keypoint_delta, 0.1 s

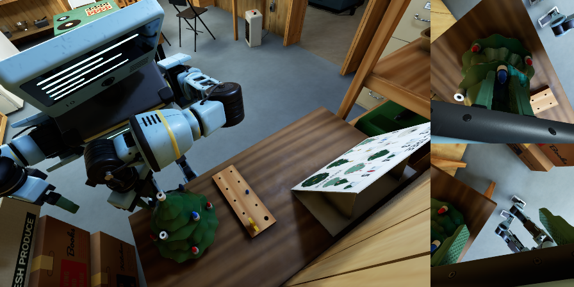R -485 449 193, -1 100 0, -97 -1 24, 110. L -261 516 216, 3 100 -1, 28 0 96, 23. Base. Camera 727, -10 78 61, 99 13 0

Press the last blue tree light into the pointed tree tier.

R500500500 L502476508503500507499500495
